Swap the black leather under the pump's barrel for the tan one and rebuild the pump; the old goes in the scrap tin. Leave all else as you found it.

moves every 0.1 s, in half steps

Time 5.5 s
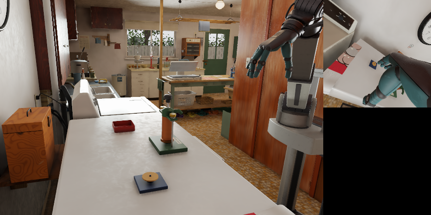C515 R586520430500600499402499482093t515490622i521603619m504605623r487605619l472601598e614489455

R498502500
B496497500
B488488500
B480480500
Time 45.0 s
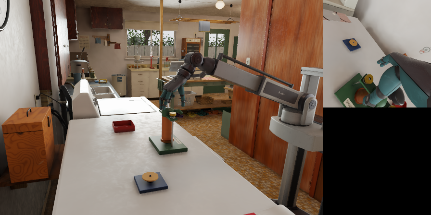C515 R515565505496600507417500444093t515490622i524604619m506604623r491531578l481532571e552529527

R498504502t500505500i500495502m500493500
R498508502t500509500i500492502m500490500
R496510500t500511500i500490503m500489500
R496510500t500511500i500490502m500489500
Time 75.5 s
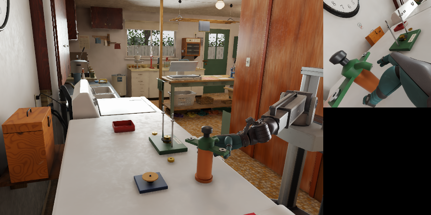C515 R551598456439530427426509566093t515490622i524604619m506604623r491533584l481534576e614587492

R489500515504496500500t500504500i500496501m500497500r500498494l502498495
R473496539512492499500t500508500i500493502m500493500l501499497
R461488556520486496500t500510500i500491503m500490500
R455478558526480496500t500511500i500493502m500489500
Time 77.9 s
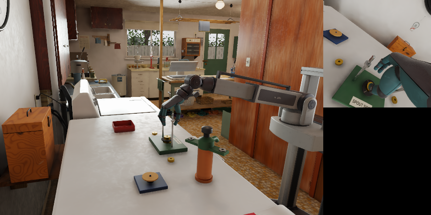C515 R512590516496600494404494471041t515519622i524576623m506576623r491531578l481532570e555552537

R483558532528480498500
R490554521520486496500
R495538510512492499500
R496518504506496499500
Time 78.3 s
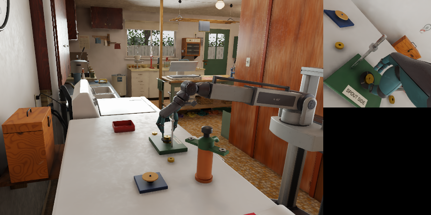C515 R510599521497600507408500462041t515519622i524576623m506576623r491531578l481532570e552559537

hold
hold
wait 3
R496520500
R494538501t500503500i500498500m500498500
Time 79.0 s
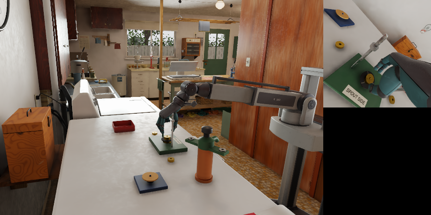C515 R510600521497600507408500462041t515519622i524576623m506576623r491531578l481532570e551560537

R494542501t500506500i500495500m500494500
R498534500t500509500i500492500m500491500
R498520500t500505500m500494500
R498508500t500499500i500495500m500494500
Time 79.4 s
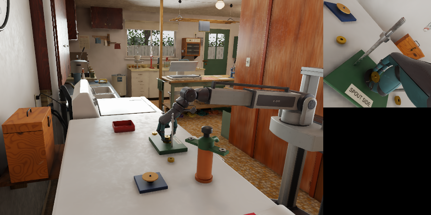C515 R510607520498600507408501462029t515525622i524570623m506569623r491531578l481532570e551566537

Rt500501500i500499500m500499500
Rt501508498i500498500m500497499r500500498l501500499
Rt501511497i500497499m500497498r500499496l502499496
Rt501508498
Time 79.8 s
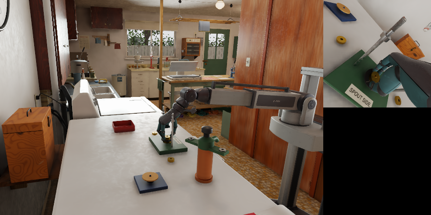C515 R510607520497600507408500462026t515526622i524567623m506566623r491531577l482532569e551566537

R496500500t501510497i499496499m500496498r500499496l502500496
R496484500t501511497m500495498r500499496l502500496
R498468500t501512496i499495499r500499496l501500496
R498460500t501514496m500494498r500499496l501499496
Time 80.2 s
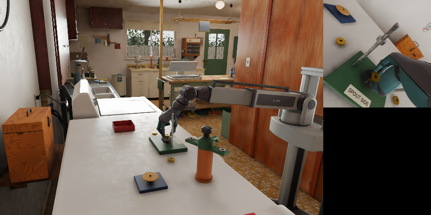C515 R510605521497600507408500462025t515526622i523566623m506566622r491530573l483531564e551563537

R500460500t501515496i499494499m500493498r500499496l501499496
R516468499i499493499r500499496l501500496
R538480501t501515495i499491498m499492497r500499496
R560508521r500499496
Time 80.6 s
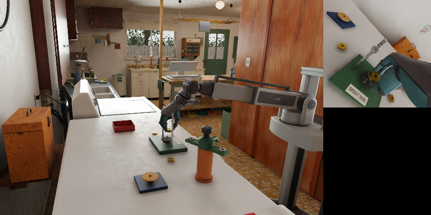C515 R514597520497600507408500462024t515528622i523567623m506566623r492529569l484531558e555557537

R574532544r500500496l500501499
R579550553500500500500
R579558549
R569560528r500500497
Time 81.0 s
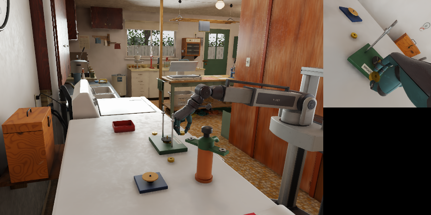C515 R528604528497600507408500462024t515528621i524566623m505566622r492529566l484531557e573564546

R555558505
R530550495
R510538497
R500522500
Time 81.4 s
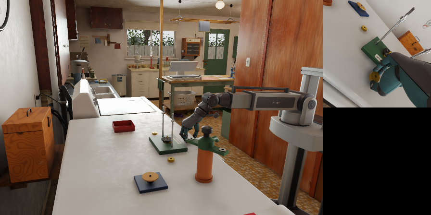C515 R538616530497600507408500462024t515528621i524566623m505566622r492528565l483531557e581573547

hold
hold
Rt500508498i500496499m500496499r500500499
Rt500501500i500501500m500501500r500500501l500500501
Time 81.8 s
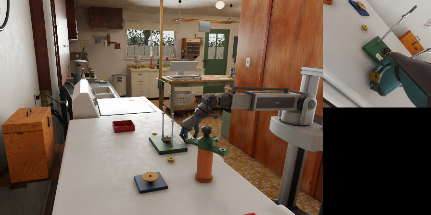C515 R539617530497600507408500462024t515527622i524567623m505566622r492528565l483531557e581573547

Rt500499500r499500500l500500499
Rm500501500r500500499l501500500
Rt500499500i500501500m500501500r500500499l501500500
R498500500t501500500i500499500m500499500l500500501
R498486500t500497500i500504500m500503500
R498468500t500492500i500507500m500507500r500500503l500500505
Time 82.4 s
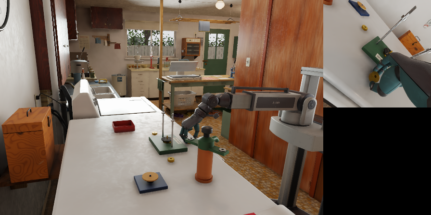C515 R539615530497600507408500462028t515525622i524569623m505568622r492528565l483531556e581572547

R502446504t500489500i500511500m500512500r500500505l500500505
R507436505t500488500i500512500m501513500r500502508l499500507
R508444505t500489500i500512500m501513500r499502506l499501509
R507460505t500491500i500510500m501510500r500501504
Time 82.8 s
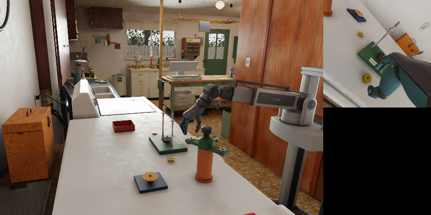C515 R540603531497600507408500462056t515512622i524582623m506583623r492530573l482531564e582562547

R502480504r499501505l500501506
Rr500501503
hold
Rl500500502
